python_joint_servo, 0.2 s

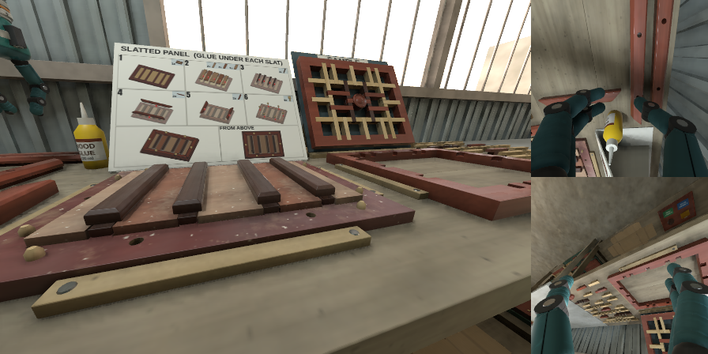R joints 125 117 -59 134 107 -102 -42, 370 -371 203, 29 -17 -94, 2 98 -17, 126, tips 0 -75 146, 12 74 147, -12 74 147. L joints 101 114 -68 82 -72 97 19, 425 585 125, -2 -2 -100, 93 38 -2, 40, tips 0 29 146, 12 -28 147, -12 -28 147. Torso joints 349. Base. Head 14 17. Camera 181 23 95, 93 23 -30, 25 -97 0
right.servo_j([2.186, 2.035, -1.028, 2.336, 1.876, -1.781, -0.738])
right.gripper.move(0.126)
right.move_thumb(0.000, -0.075, 0.146)
right.move_index(0.012, 0.074, 0.147)
right.move_middle(-0.012, 0.074, 0.147)
left.servo_j([1.755, 1.984, -1.181, 1.439, -1.265, 1.693, 0.324])
left.gripper.move(0.040)
left.move_thumb(0.000, 0.029, 0.146)
left.move_index(0.012, -0.028, 0.147)
left.move_middle(-0.012, -0.028, 0.147)
torso.move(0.349)
base.move(0.000, 0.000, 0.000)
head.move(0.248, 0.300)

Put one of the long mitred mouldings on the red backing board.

right.servo_j([2.186, 2.036, -1.028, 2.337, 1.876, -1.781, -0.739])
left.servo_j([1.712, 1.905, -1.199, 1.274, -1.296, 1.656, 0.296])
